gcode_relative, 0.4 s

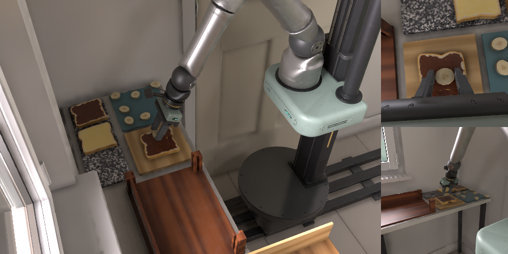R 589 38 71, 44 -1 -90, -3 -100 0, 38. Base. Camera 840 1005 1118, -25 -65 -72, -93 36 -1

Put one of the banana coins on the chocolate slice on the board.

G91 G1 X12.1 Y28.9 Z-1.2 A0.0 B0.0 C0.3 S37.9
